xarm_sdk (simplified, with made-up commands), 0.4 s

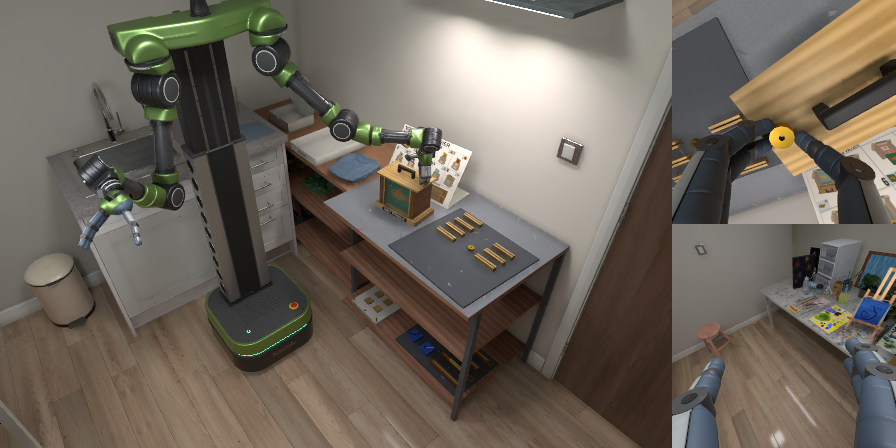R 473 -557 499, 71 -50 -50, -57 -82 0, 126, tips 0 -75 146, 12 74 147, -12 74 147. L 502 641 210, 0 -1 -100, -86 51 0, 22, tips 0 20 146, 12 -19 147, -12 -19 147. Base. Camera 1652 -627 1331, -64 45 -63, 60 80 -4
right.set_servo_cartesian([472.7, -557.2, 498.6, 179.9, -59.9, -35.0])
right.set_gripper_position(850)
right.move_thumb(0.0, -74.9, 145.6)
right.move_index(11.5, 73.7, 146.7)
right.move_middle(-11.5, 73.7, 146.7)
left.set_servo_cartesian([502.5, 641.2, 210.3, -179.8, -0.3, -120.8])
left.set_gripper_position(147)
left.move_thumb(0.0, 19.8, 145.6)
left.move_index(11.5, -19.4, 146.5)
left.move_middle(-11.5, -18.8, 146.6)
base.move(0.0, 0.0, 0.0)

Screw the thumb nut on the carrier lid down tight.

right.set_servo_cartesian([472.7, -557.2, 498.7, 180.1, -59.9, -35.1])
right.move_index(11.5, 73.6, 146.7)
left.set_servo_cartesian([503.1, 640.8, 209.7, -179.7, 0.3, -156.9])
left.set_gripper_position(25)
left.move_thumb(0.0, 10.5, 143.1)
left.move_index(11.5, -12.6, 144.9)
left.move_middle(-11.5, -12.2, 144.9)
